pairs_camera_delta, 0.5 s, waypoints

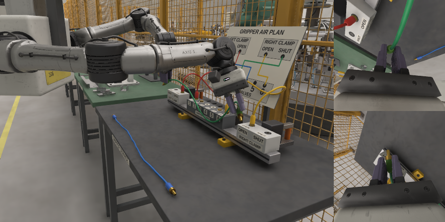R 205 -9 743, 29 95 -9, -87 30 38, 14. L -5 -145 1159, 2 83 56, -65 44 -63, 14. Base. Camera 409, 0 -95 -31

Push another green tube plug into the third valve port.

R: position x=+44 y=-34 z=+0 rotation rx=+22.2 ry=+25.8 rz=-7.1 grip=-14 | L: position x=+78 y=-13 z=-63 rotation rx=-13.0 ry=-5.8 rz=-23.1 grip=-14 | base forward=+0 left=+0 turn_left=+0.0
